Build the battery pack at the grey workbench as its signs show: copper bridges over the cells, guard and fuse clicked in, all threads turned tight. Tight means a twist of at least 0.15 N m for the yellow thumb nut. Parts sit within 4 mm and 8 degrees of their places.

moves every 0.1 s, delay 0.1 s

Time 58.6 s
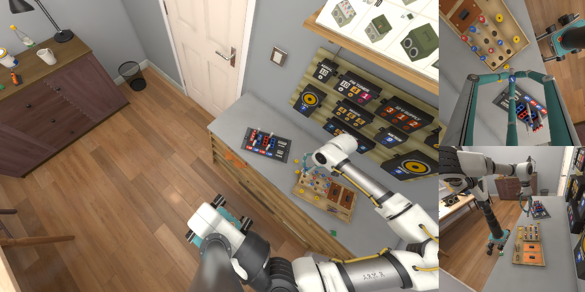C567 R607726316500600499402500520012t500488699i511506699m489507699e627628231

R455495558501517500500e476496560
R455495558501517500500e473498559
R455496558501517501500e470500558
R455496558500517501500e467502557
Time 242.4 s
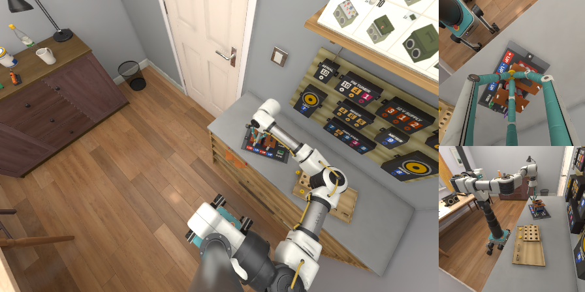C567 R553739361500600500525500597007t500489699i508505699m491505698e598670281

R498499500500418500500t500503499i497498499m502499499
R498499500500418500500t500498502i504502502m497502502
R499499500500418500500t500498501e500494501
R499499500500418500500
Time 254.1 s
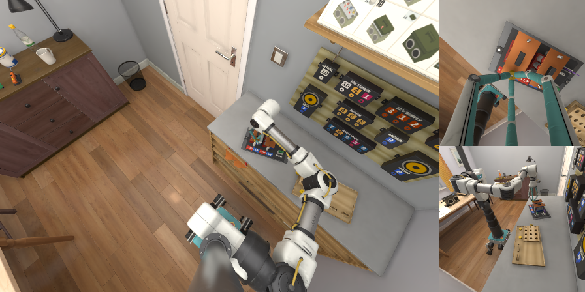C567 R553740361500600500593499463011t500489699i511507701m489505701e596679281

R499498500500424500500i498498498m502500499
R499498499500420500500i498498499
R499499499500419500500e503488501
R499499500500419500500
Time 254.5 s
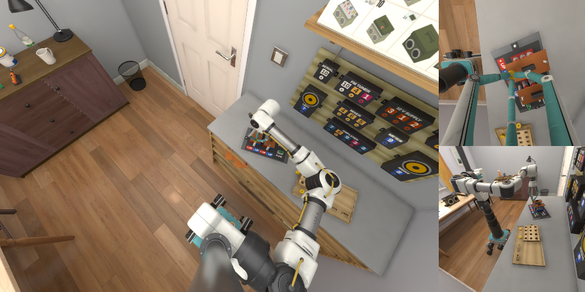C567 R553740361500600500586500550009t500489699i509506700m490505700e597675281

R499499500499419500500
R498500500499419500500e501490501
R498499500500419500500
R498499500500419500500
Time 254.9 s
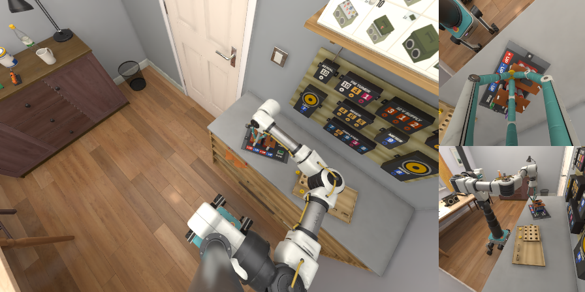C567 R553740361500600500517500599009t500489699i509505700m490505700e598672281

R499499499500419500500
R499499500500419500500e500491502
R499499500500418500500
R499499500500418500500
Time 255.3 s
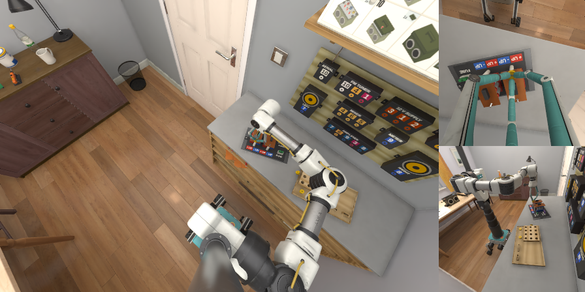C567 R553739361500600500435500576009t500489699i509505700m490505700e598669281

R499499499500418500500
R499499500500419500500e500493501
R498499500500419499500
R498499500500419499500
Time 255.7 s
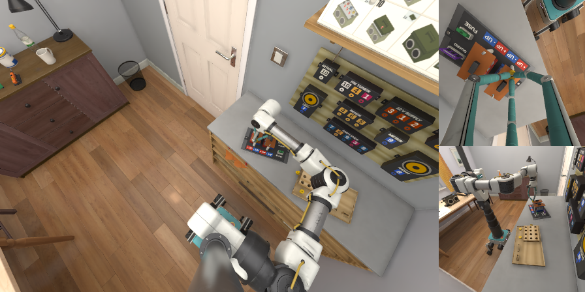C567 R553739361500600500400500498009t500489699i509505700m490505700e599667281

R498499499500419499500
R498499499500418500500e500495501
R499499500500418500500
R499499500500419500500
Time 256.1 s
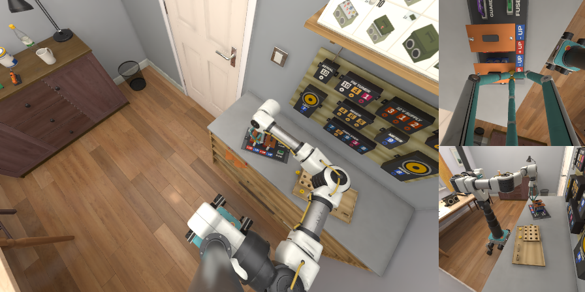C567 R553739361500600500438500421009t500489699i509505700m490505700e599666281

R499499500500419500500
R499499500500419500500e500495500
R499500500500423500500
R499503500500443500500
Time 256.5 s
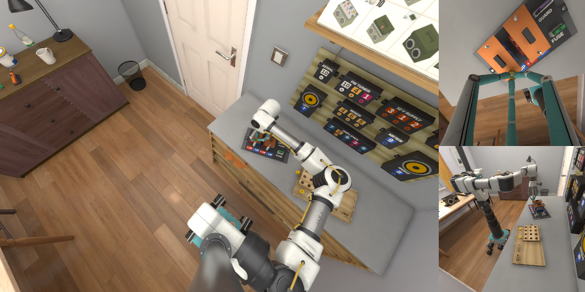C567 R553739361500600500510500400009t500489699i509505700m490505700e599665281

R498506499500471500500
R498506499500510500500
R498504500500543500500
R498504500500565500500e500505499
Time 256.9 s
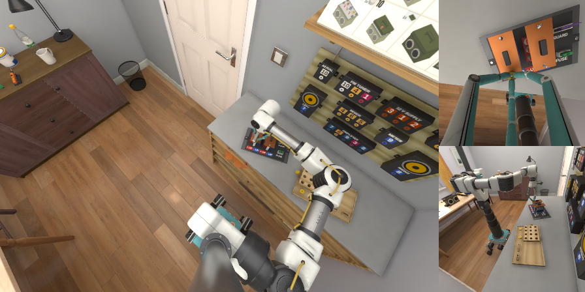C567 R553741361500600500535500407008t500489699i509505699m491505699e599665282

R498503500500576500500e499504501
R498503500500580500500
R498503500500582500500
R498503500500583500500i499502500
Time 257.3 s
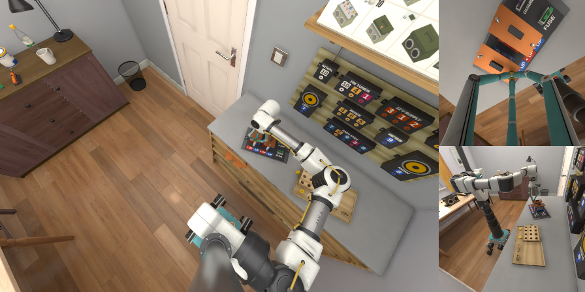C567 R553740362500600500449500414008t500489699i510504699m492506699e599666282

R498503500500583500500e499507500
R498503500500583500500i499502501
R499503500500583500500
R499503500500583500500i499502501m498498501
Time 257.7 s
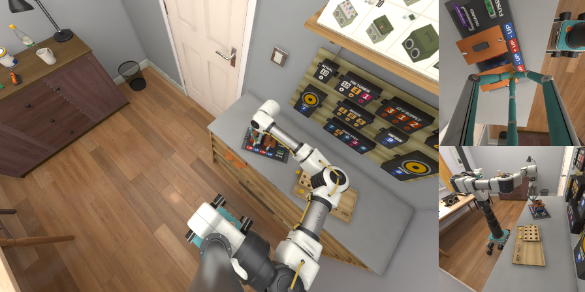C567 R553741362500600500401500484008t500489699i509505699m492506699e598669282

R499503500500583500500e499508500
R499503500500583500500
R499503500500583500500m497498501
R499503500500583500500e499510499
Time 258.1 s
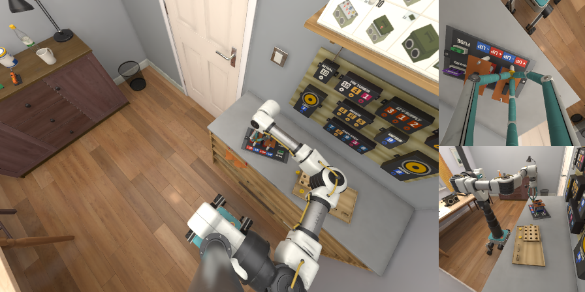C567 R553741362500600500425500566008t500489699i509505699m492505699e598671282

R499503500500583500500t500501500i500503501
R499503500500583500500
R499503500500583500500m497499501e498510500
R499503500500583500500
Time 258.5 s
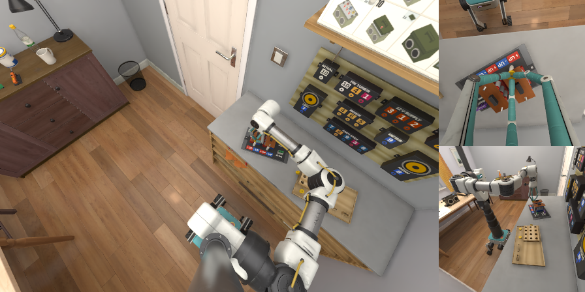C567 R553741362500600500503500600008t500489700i508505699m491505699e598674282

R499503499500583500500t500502500
R499503499500583500500i502503501e498512499
R499503499500583500500m497500501
R499503500500582500500
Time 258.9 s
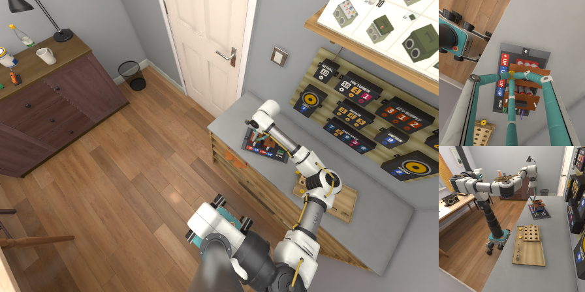C567 R553741362500600500572500569008t500489700i508506699m491505699e597676282

R499503500500582500500i502501501e497514498
R499503500500583500500
R499503499500579500500i503501502
R499503499500559500500
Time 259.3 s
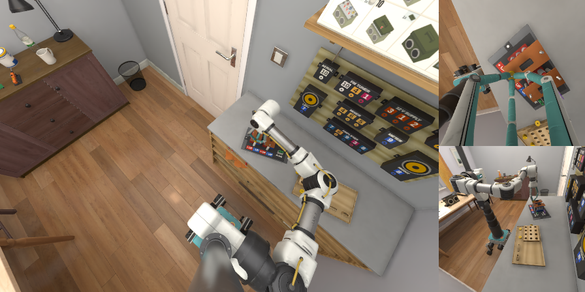C567 R553741362500600500598500479008t500490700i508506699m491505699e596681281

R499503499500535500500
Ri504500501
hold
hold
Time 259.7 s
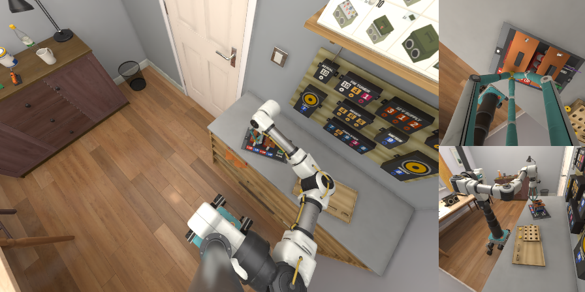C567 R553741362500600500587500451008t500490700i508506699m491505699e595683281

hold
R499500500
R499497500500497500500t500501499i504500501
R499496500500476500500e503491501
R498496500500453500500m499500501e504487501
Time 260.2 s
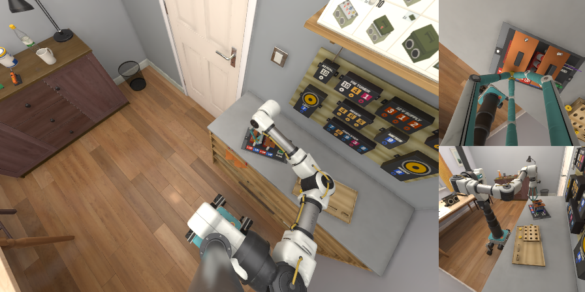C567 R553741362500600500587500452008t500490700i509506700m490505700e595683281

R498497499500434500500t500499500i499500500m501501500e504485502
R498498499500425500500i498500499m502501499
R499499500500421500500i497500499m502500499
R499499500500419500500
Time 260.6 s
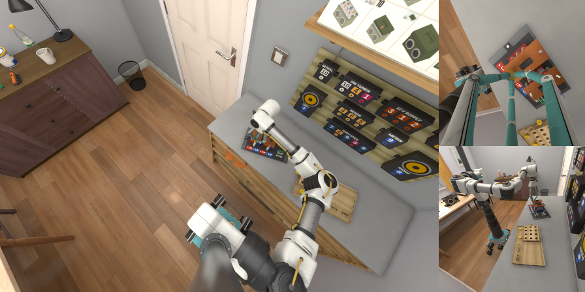C567 R553740361500600500598500519009t500490699i510506700m490505700e597678281

R499499500500419500500e503488500
R499499500500418500500
R499499500500419500500
R499499499500419500500
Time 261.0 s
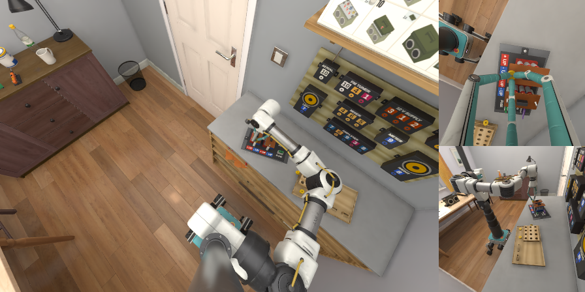C567 R553740361500600500548500588008t500490699i509506699m491505699e598674281

R499499500500419500500e502490500
R499499500500418500500
R498499500500418499500
R498499499500418499500
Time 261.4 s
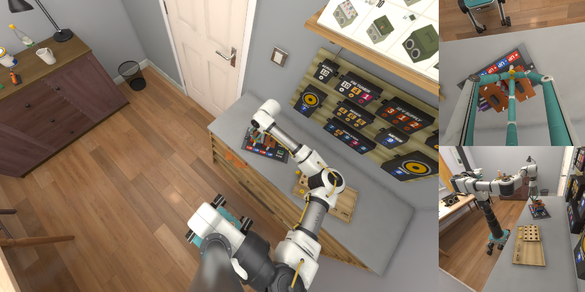C567 R553740361500600500463500593008t500490699i509506699m491505699e598672281

R498499500500419500500e500491502
R499499500500419500500
R499499500500419500500
R499499499500419500500
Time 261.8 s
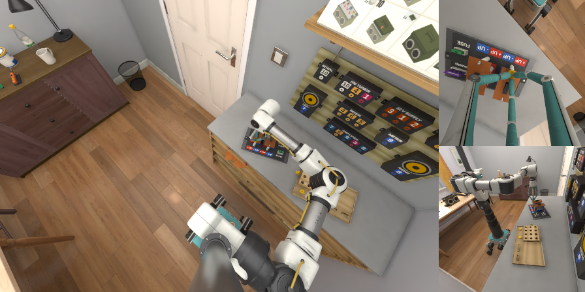C567 R553740361500600500405500531008t500490699i509506699m491505699e598669281

R498499500500419500500e500493501
R499499500500419500500
R499499500500419500500
R499499499500418500500
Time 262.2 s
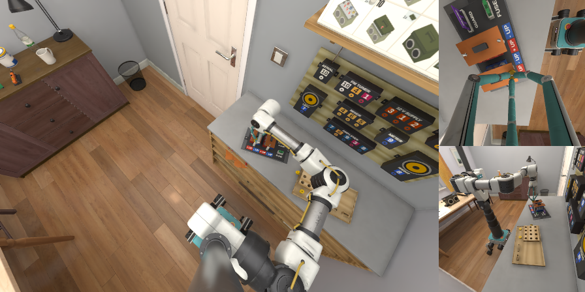C567 R553740361500600500415500447008t500490699i509506699m491505699e599667281

R498499499500418500500e500495500
R498499500500418500500
R498499500500419500500
R498500500500423500500
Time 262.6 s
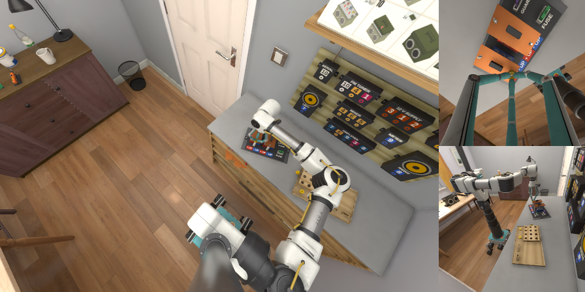C567 R553740361500600500487500401008t500490699i509506699m491505699e599666282

R499503500501443500500
R499506500501471500500e500499501
R499506499500510500500e500501500
R499503499500543499500
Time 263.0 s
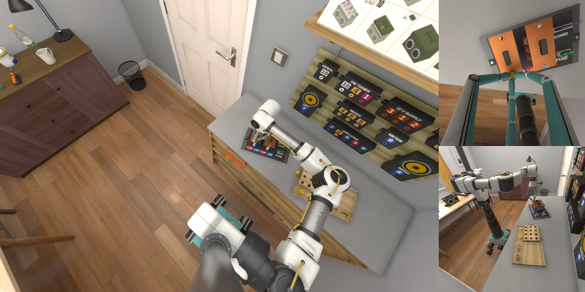C567 R553741361500600500542500409008t500490699i509506699m491505699e599665282

R499503500500565500500
R499503500500576500500i500501501
R499503500500581500500t500502499i497499499m503498499e499507500
R499503500500582500500t500506498i492496497m508494497
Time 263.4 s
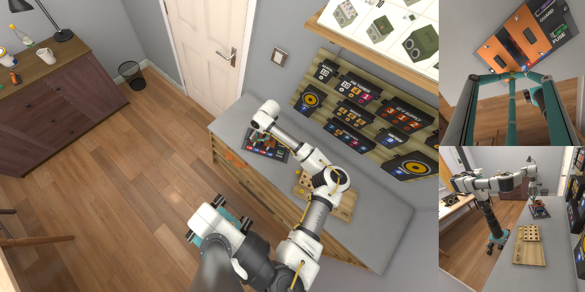C567 R553741362500600500479500402007t500490699i509504699m492506699e599667282

R498503500500583500500t500510497i487494495m512492495
R497502499500583500500
R497502499500583500500t500506498i490496497m507495497e499507500
R498501499500583500500t500503500i494498499m504497499
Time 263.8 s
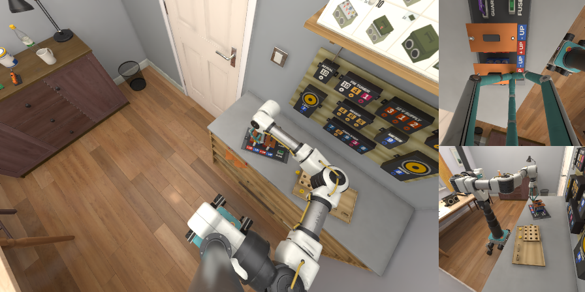C567 R553741362500600500411500454000t500494697i506502697m496503697e598669282

R498502499500583500500t500501500i496500499m502498499
R498502499500583500500t500500501i498501500m500499500
R498502499500583501500e499509500
R498502499500582501500t500499500i500501500m499500500
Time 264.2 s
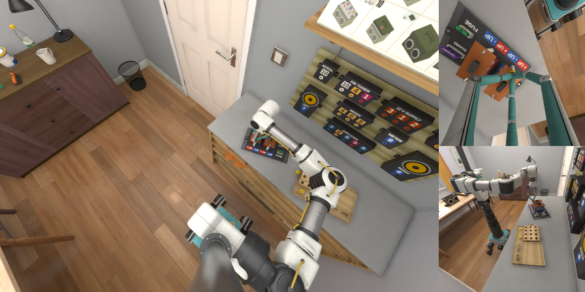C567 R553741362501600501404500529000t500494698i506502698m495503698e598671282

R498502499500582501500t500499500i500501500
R498502499500583500500t500498501i501501501m499501501
R497502499500583500500i501502501m498501501e497511500
R497502499500583500500
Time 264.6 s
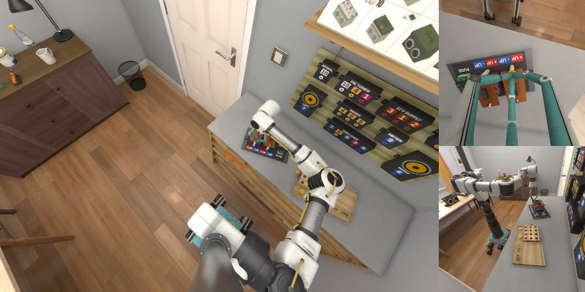C567 R553741362501600500471500596001t500492698i506503698m494504698e597674281

R497503499500583501500
R497503500500583501500e497512500
R497503500500583501500
R498503500500583500500
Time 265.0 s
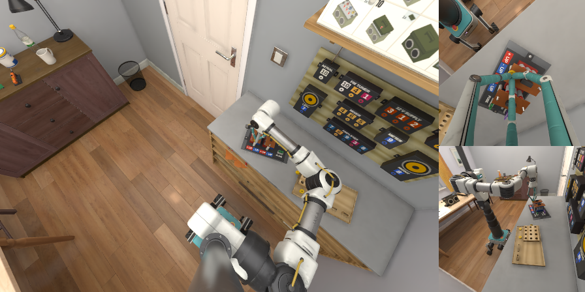C567 R553741362500600500556500583002t500493699i506503698m493504698e597677282

R498503500500583500500
R498503500500583500500e496515499
R498503500500583500500t500498501i502501501
R498503500500579500500
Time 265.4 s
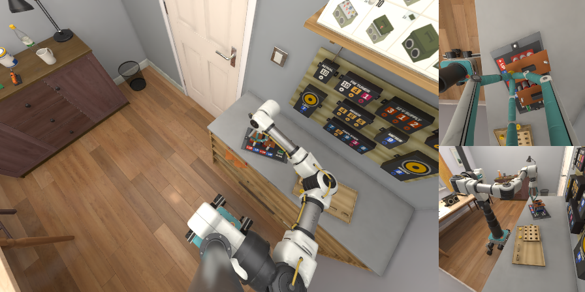C567 R553741362500600500598500521003t500493699i506504698m493505698e596680282

R498503500500558500500
R498503500500535500500
hold
hold
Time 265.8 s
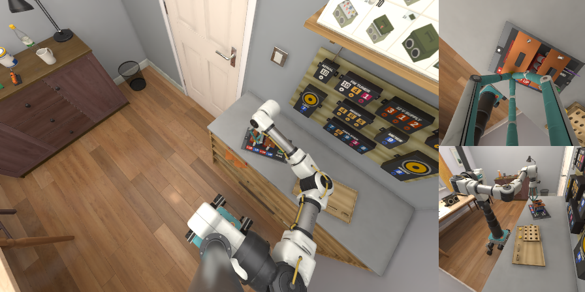C567 R553741362500600500588500453003t500493699i507504699m493505698e594684281

hold
hold
R498499500
R498496500500497500500
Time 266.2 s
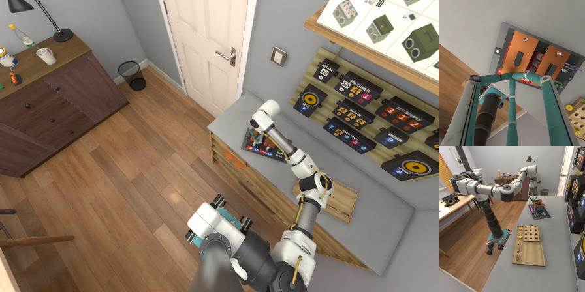C567 R553741362500600500587500450003t500493699i507504699m493505699e594684281

R498495500500476500500e503491500
R499495499500452500500e505486500
R499496499500433500500t500498500i501501500m498501501e506484500
R499498499500424500500e506485500
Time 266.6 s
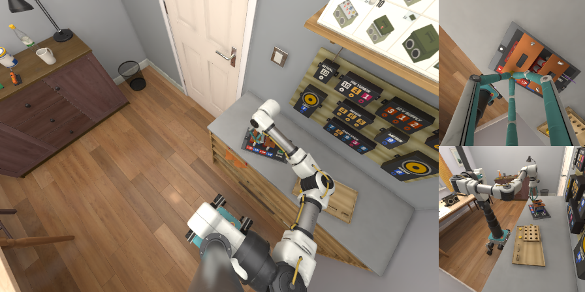C567 R553740361500600500599500487006t500490699i508505699m492505699e595681281

R499499500500421500500t500499500
R499499499500420500500
R499499500500419500500
R499499499500419500500e503488501
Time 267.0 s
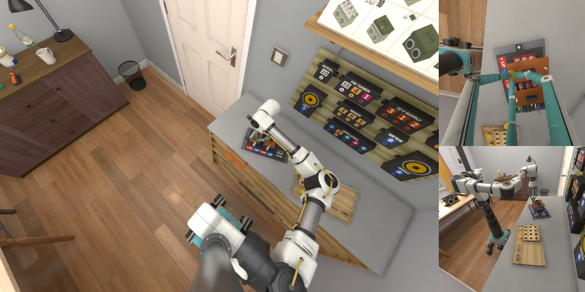C567 R553740361500600500575500566008t500489699i509505699m491505700e597677281

R499499500500419500500
R499499500500419500500
R498499500500419500500
R498500500500418500500e501489501
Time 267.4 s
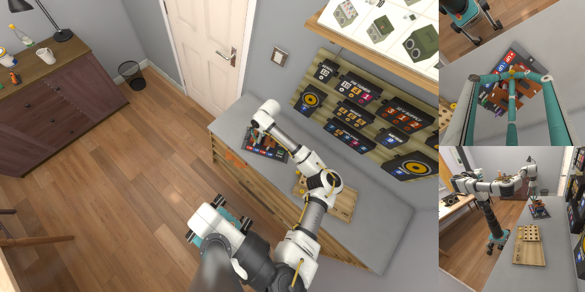C567 R553740361500600500497500600008t500489699i509505699m491505700e598674281

R499499500500418500500
R499499500500418500500
R499499499500419500500
R499499500500419500500
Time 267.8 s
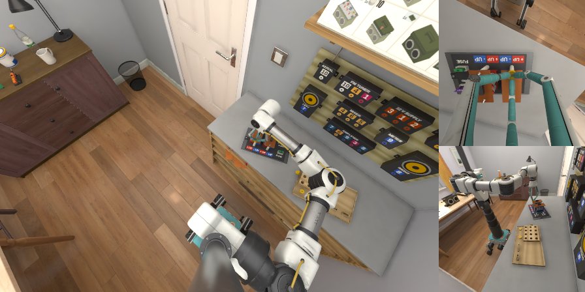C567 R553740361500600500428500569008t500489699i509505699m491505700e598672281

R499499500500419499500e501493500
R498499500500419499500
R498499499500418500500
R498499499500418500500e501492501
